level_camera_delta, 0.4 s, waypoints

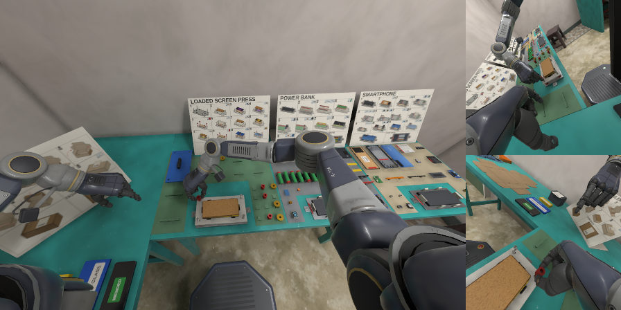R -142 596 286, 6 98 -16, -92 -1 -38, 5, tips 16 32 124, 16 59 125, 6 45 63, -10 43 56, -22 41 51. L -366 497 223, 1 100 1, -97 1 -25, 51, tips 15 -2 124, 15 -92 126, 6 -44 74, -10 -40 66, -21 -39 59. Base. Camera 666, 0 76 65, 100 0 0

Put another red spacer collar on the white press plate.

R500518500501499500503t500498500i499503500m500499500r500500500l500500500 L500500500500500500499t500501500i500500500m500500500r500500500l499500499 B500500500
